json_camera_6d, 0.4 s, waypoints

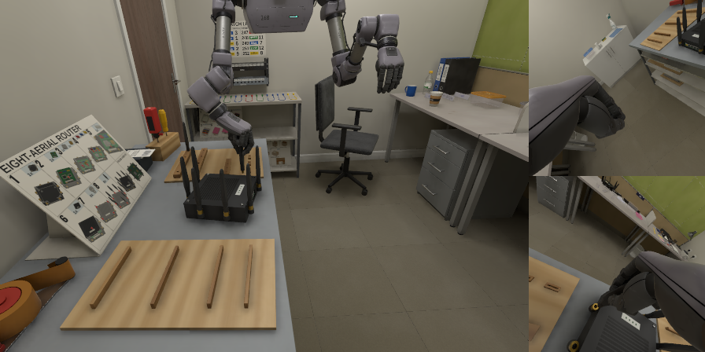R -77 -87 932, 4 88 48, 99 2 -12, 4, tips 15 37 124, 21 56 126, 5 56 125, -12 42 56, -28 39 51. L 407 -303 963, 3 89 46, 11 -46 88, 0, tips 14 -38 124, 21 -48 125, 5 -49 125, -11 -51 122, -29 -52 109. Base. Camera 1366, -3 -88 -47
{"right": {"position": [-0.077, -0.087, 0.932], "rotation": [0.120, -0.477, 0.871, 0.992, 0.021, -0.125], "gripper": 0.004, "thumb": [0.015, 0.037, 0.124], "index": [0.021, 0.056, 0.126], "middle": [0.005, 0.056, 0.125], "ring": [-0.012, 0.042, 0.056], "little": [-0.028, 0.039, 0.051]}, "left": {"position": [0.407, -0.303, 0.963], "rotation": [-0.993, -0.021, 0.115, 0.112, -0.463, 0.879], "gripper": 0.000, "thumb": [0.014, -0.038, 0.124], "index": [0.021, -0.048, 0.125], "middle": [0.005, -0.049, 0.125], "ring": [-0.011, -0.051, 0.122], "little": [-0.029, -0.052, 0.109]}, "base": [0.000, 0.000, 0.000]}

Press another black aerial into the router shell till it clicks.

{"right": {"position": [-0.077, -0.085, 0.933], "rotation": [0.106, -0.478, 0.872, 0.994, 0.018, -0.111], "gripper": 0.000, "thumb": [0.020, 0.070, 0.106], "index": [0.020, 0.037, 0.117], "middle": [0.005, 0.040, 0.116], "ring": [-0.012, 0.042, 0.056], "little": [-0.027, 0.039, 0.051]}, "left": {"position": [0.407, -0.303, 0.963], "rotation": [-0.993, -0.023, 0.115, 0.112, -0.463, 0.879], "gripper": 0.000, "thumb": [0.015, -0.042, 0.123], "index": [0.020, -0.051, 0.125], "middle": [0.005, -0.049, 0.124], "ring": [-0.012, -0.051, 0.122], "little": [-0.029, -0.052, 0.109]}, "base": [0.000, 0.000, 0.000]}
